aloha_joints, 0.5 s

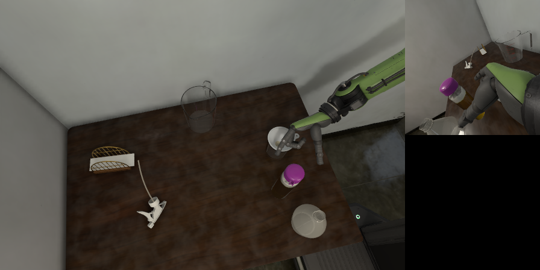R joints -41 56 95 21 120, 353 -344 164, 38 80 -46, 88 -46 -8, 72, tips 15 -12 123, 16 105 124, 6 44 76, -10 40 69. Torso joints 805. Camera 644 -120 898, -5 -43 -90, -98 20 -5
[-0.716, 0.986, 1.656, 0.364, 2.097, 0.75, 0.015, -0.012, 0.123, 0.016, 0.105, 0.124, 0.006, 0.044, 0.076, -0.010, 0.040, 0.069, 0.805]

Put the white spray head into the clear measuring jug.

[-0.634, 0.946, 1.609, 0.321, 2.083, 0.52, 0.015, 0.004, 0.124, 0.014, 0.087, 0.126, 0.007, 0.044, 0.075, -0.010, 0.040, 0.066, 0.805]
